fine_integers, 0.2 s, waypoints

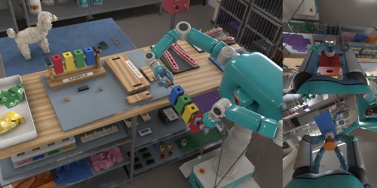R 449 -272 178, -7 98 -16, -43 12 90, 37, tips 0 -25 123, 25 0 124, 0 25 123, -25 0 123. L 425 52 133, 3 -29 -96, 65 73 -20, 36, tips 0 9 121, 10 0 122, 0 -40 123, -39 0 122. Base. Camera 1200 731 1256, -36 -63 -69, -89 45 6
44859,-27209,17843,-5636,21627,18650,3720,0,-2518,12288,2530,0,12353,0,2543,12290,-2514,0,12330,42534,5215,13281,10324,28012,-4050,3604,0,940,12126,1013,0,12250,0,-4004,12255,-3948,0,12234,0,0,0

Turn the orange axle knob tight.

44807,-27217,17922,-9816,18051,15988,3727,0,-2473,12283,2611,0,12353,0,2471,12290,-2526,0,12325,42495,5188,13504,10271,27861,-4390,2120,200,-1245,10631,-2687,800,8799,800,295,9953,352,400,9835,-2,0,4
